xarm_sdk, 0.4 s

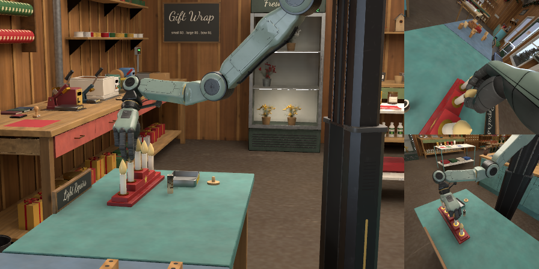R 612 -246 158, 0 0 -100, 35 94 0, 19, tips 19 36 149, 31 74 150, 8 74 150, -14 52 67. Camera 703 1741 567, -17 -97 -17, -98 17 0
arm.set_servo_cartesian([611.8, -246.3, 158.1, 180.0, -0.1, 159.4])
arm.set_gripper_position(137)
arm.move_thumb(19.4, 36.5, 148.5)
arm.move_index(31.0, 74.3, 149.7)
arm.move_middle(8.1, 73.9, 149.7)
arm.move_ring(-13.6, 51.6, 67.2)

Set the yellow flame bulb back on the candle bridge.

arm.set_servo_cartesian([611.3, -246.1, 156.9, 180.0, 0.1, 132.1])
arm.set_gripper_position(28)
arm.move_thumb(20.9, 48.5, 145.5)
arm.move_index(30.3, 70.2, 148.0)
arm.move_middle(7.8, 67.6, 147.0)
arm.move_ring(-13.6, 51.0, 67.7)
